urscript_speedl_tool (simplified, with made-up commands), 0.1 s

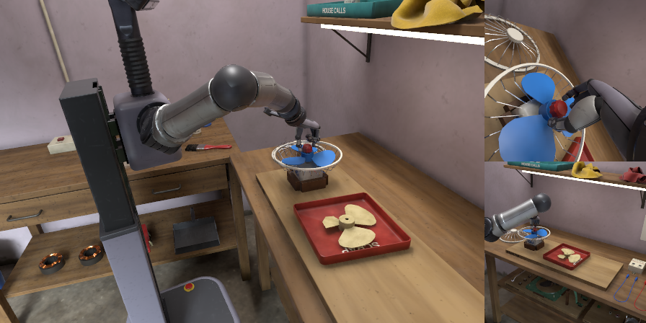R 170 430 952, 1 100 1, 87 -1 50, 27, tips 13 12 105, 13 66 105, 6 36 62, -8 34 55. Camera 588, -4 44 90, 100 9 0

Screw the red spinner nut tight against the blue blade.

speedl(in_tool([0.000, 0.000, 0.000, 0.00, 0.00, 0.00]), a=5)
rq_move(182)
set_thumb([-0.001, 0.047, 0.000])
set_index([0.000, -0.042, 0.000])
set_middle([0.000, 0.000, 0.000])
set_ring([0.000, 0.000, 0.000])
